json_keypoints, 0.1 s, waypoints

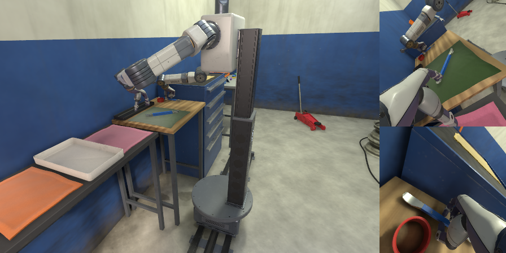R 589 -312 845, 0 0 -100, -11 -99 0, 8, tips 17 31 107, 18 62 108, 7 45 64, -10 43 56, -22 41 51. L 467 217 967, 0 0 -100, -2 100 0, 96, tips 15 12 123, 23 -106 124, 6 -106 125, -10 -40 66, -21 -39 60. Base. Camera -284 1140 1343, 39 -83 -41, -91 -41 -3
{"right": {"points": [589.4, -311.9, 965.1, 590.8, -297.8, 845.1, 587.8, -325.6, 845.1], "thumb": [17.4, 30.5, 107.0], "index": [17.7, 62.0, 108.2], "middle": [6.5, 45.1, 63.7], "ring": [-10.1, 42.8, 56.3], "little": [-22.2, 41.3, 51.5]}, "left": {"points": [467.1, 217.2, 1086.7, 466.0, 275.3, 966.8, 468.4, 159.4, 966.6], "thumb": [15.0, 12.3, 123.0], "index": [23.2, -105.6, 124.3], "middle": [5.9, -106.2, 125.3], "ring": [-9.7, -40.2, 66.1], "little": [-21.5, -39.1, 59.8]}, "base": [0.0, 0.0, 0.000]}

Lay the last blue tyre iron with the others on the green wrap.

{"right": {"points": [589.5, -310.6, 1000.8, 590.2, -300.5, 880.8, 588.4, -320.4, 880.8], "thumb": [17.9, 40.7, 102.3], "index": [19.3, 51.4, 102.7], "middle": [6.5, 45.2, 63.6], "ring": [-10.2, 43.0, 56.0], "little": [-21.6, 41.3, 52.4]}, "left": {"points": [467.9, 218.1, 1087.3, 465.7, 276.3, 967.3, 469.0, 160.3, 967.2], "thumb": [15.0, 12.0, 123.1], "index": [22.1, -105.7, 124.2], "middle": [6.0, -106.2, 125.3], "ring": [-9.8, -40.2, 65.9], "little": [-21.4, -38.5, 60.3]}, "base": [0.0, -0.3, -0.001]}
